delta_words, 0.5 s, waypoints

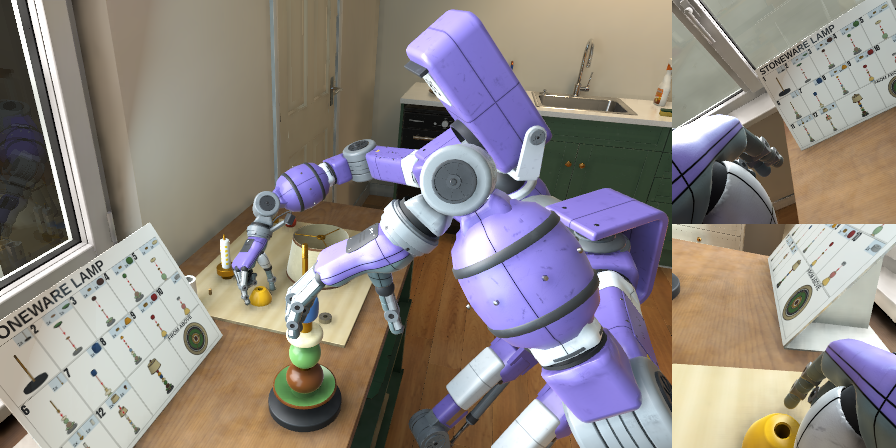R -172 690 1017, 26 94 -22, -64 0 -77, 46, tips 15 5 124, 15 88 125, 6 43 74, -10 40 66. L 23 360 475, 0 100 0, 100 0 -9, 96, tips 15 12 123, 21 -106 124, 4 -106 125, -13 -107 122. Base. Camera 722, 1 44 90, 100 -3 0

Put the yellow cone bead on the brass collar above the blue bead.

R down 9 tipaway 0 close 17t499505500i500495500m500500500r500500500 L right 0 ccw 1 B499500500
